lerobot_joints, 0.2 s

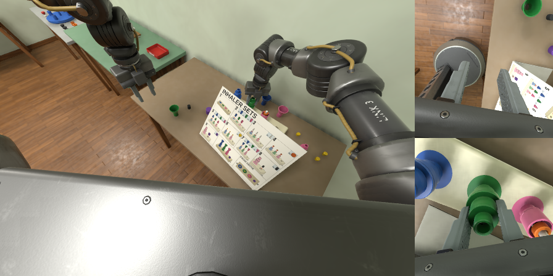R joints 88 6 -118 43 -68 19 -48, 663 -187 968, 1 0 -100, 0 -100 0, 34. L joints 122 36 -117 118 -72 19 34, 467 262 1172, 1 0 -100, 71 -71 1, 40. Torso joints 863. Camera 110 7 1540, 47 4 -88, 9 -100 0
{"right_j1.pos": 87.8, "right_j2.pos": 5.7, "right_j3.pos": -118.3, "right_j4.pos": 43.2, "right_j5.pos": -67.6, "right_j6.pos": 18.6, "right_j7.pos": -47.9, "right_grip.pos": 31, "left_j1.pos": 122.4, "left_j2.pos": 36.4, "left_j3.pos": -116.8, "left_j4.pos": 118.0, "left_j5.pos": -72.1, "left_j6.pos": 19.4, "left_j7.pos": 33.7, "left_grip.pos": 36, "t1.pos": 863.2}

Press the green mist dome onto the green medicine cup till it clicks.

{"right_j1.pos": 85.9, "right_j2.pos": 3.7, "right_j3.pos": -120.3, "right_j4.pos": 38.5, "right_j5.pos": -66.7, "right_j6.pos": 20.8, "right_j7.pos": -49.6, "right_grip.pos": 22, "left_j1.pos": 122.1, "left_j2.pos": 35.8, "left_j3.pos": -117.0, "left_j4.pos": 116.7, "left_j5.pos": -72.1, "left_j6.pos": 19.7, "left_j7.pos": 32.9, "left_grip.pos": 36, "t1.pos": 862.1}
